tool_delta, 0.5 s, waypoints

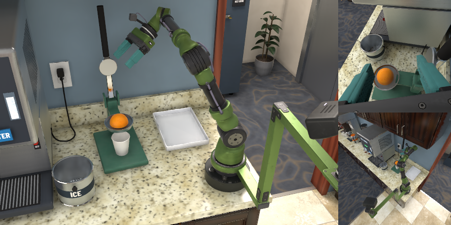R -168 638 1267, -67 59 -44, -58 -6 81, 74. Camera 1040, 0 57 82, 100 0 0

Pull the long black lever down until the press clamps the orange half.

R554578430479560526500
